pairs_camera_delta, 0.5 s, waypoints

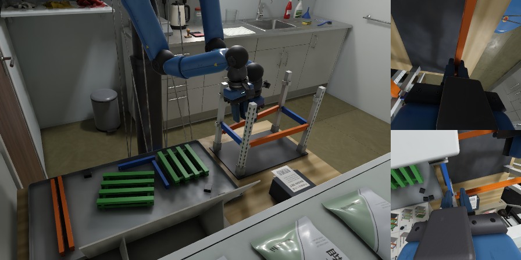R 163 -48 988, 14 83 54, 87 -36 34, 21. L 248 -49 1187, 10 78 62, -47 -51 72, 12. Base. Camera 730, 5 -83 -56

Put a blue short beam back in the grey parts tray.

R: position x=-1 y=+0 z=+0 rotation rx=-0.1 ry=+0.2 rz=+0.1 | L: position x=-1 y=-14 z=-10 rotation rx=-3.0 ry=-2.9 rz=+4.0 grip=-11 | base forward=+0 left=+0 turn_left=+0.0
